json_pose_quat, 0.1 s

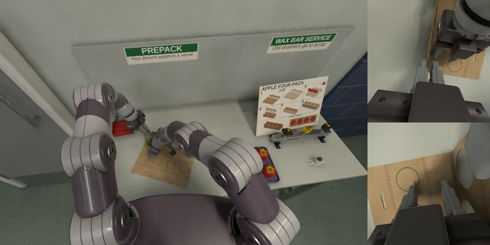R 442 177 18, 11 40 -91, 96 -27 0, 48. L 506 199 117, -11 -41 -91, -96 27 0, 10. Base. Head 0 53. Camera 16 1 857, 60 0 -80, 0 -100 0
{"right": {"position": [0.442, 0.177, 0.018], "rotation": [0.127, -0.780, -0.590, -0.167], "gripper": 0.048}, "left": {"position": [0.506, 0.199, 0.117], "rotation": [0.171, 0.590, -0.778, 0.132], "gripper": 0.010}, "base": [0.000, 0.000, 0.000], "head": [0.001, 0.929]}

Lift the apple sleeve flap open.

{"right": {"position": [0.442, 0.177, 0.014], "rotation": [0.128, -0.780, -0.589, -0.167]}, "left": {"position": [0.507, 0.199, 0.117], "rotation": [0.172, 0.590, -0.778, 0.132], "gripper": 0.007}, "head": [0.000, 0.926]}
